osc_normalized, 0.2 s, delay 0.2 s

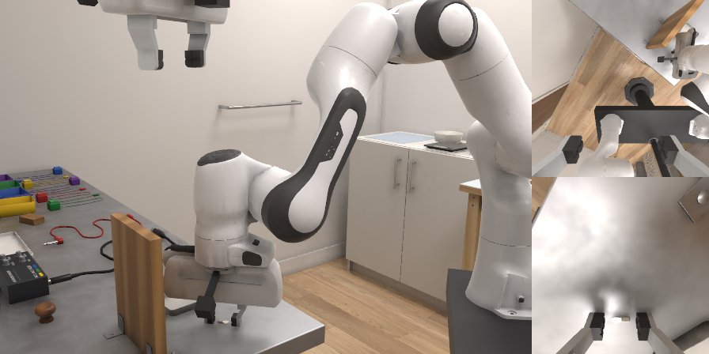R 549 16 13, 0 0 -100, 99 10 0, 33. L 481 293 450, 0 0 -100, 0 -100 0, 80. Camera 243 760 452, 29 -93 -23, -96 -29 0

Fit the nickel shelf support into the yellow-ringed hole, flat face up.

[-0.006, -0.002, 0.060, 0.000, 0.000, -0.159, 0.17, 0.000, 0.000, 0.000, 0.000, 0.000, 0.000, -1.00]
